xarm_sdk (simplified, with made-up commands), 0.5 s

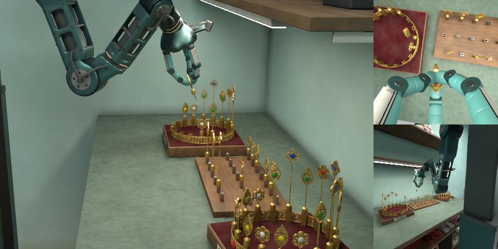R 452 3 253, 31 10 -94, -33 -92 -21, 0, tips 0 -7 152, 6 3 152, -10 5 153. Base. Camera 305 -1393 534, 10 95 -28, 100 -9 1
arm.set_servo_cartesian([451.9, 3.4, 253.0, -167.3, -14.5, -23.2])
arm.set_gripper_position(0)
arm.move_thumb(0.0, -7.1, 151.8)
arm.move_index(5.9, 3.4, 152.5)
arm.move_middle(-9.5, 5.5, 152.7)
base.move(0.0, 0.0, 0.0)

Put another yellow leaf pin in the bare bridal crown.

arm.set_servo_cartesian([450.1, 20.9, 240.7, -169.6, -12.9, -21.2])
arm.set_gripper_position(4)
arm.move_thumb(0.0, 3.6, 146.1)
arm.move_index(-11.2, -6.1, 140.9)
arm.move_middle(7.7, -5.0, 141.8)
base.move(0.1, 0.0, 0.0)
